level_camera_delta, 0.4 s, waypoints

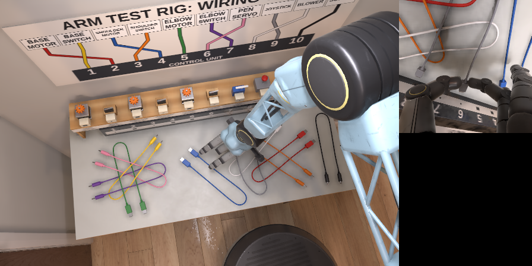R 113 1111 315, -16 98 14, -78 -4 -62, 11, tips 0 -19 158, 30 105 172, 0 15 160, -30 100 174. Base. Camera 1157, 0 96 30, 100 0 0

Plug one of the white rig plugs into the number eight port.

R480519447500471501489t500512493i500495502m500481489r500495502 B500500500
